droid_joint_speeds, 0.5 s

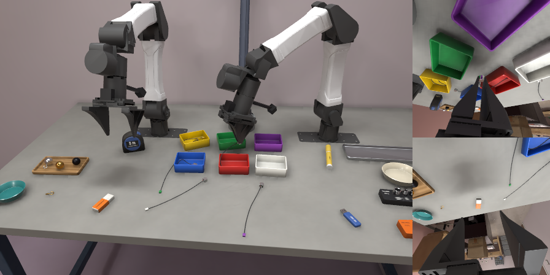R joints -5 -14 110 58 90 -1, 331 -323 954, 43 -3 -90, 6 100 -1, 75. L joints 68 3 117 38 93 7, 186 -1 856, 19 -33 -92, 87 49 0, 10. Camera 1033 8 1361, -85 -12 -51, -12 99 -3

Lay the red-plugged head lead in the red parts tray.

[0.00, 0.00, 0.00, 0.00, 0.00, 0.00, 0.00, -0.37, 0.36, -0.36, 0.00, -0.29, -0.72, 1.00]
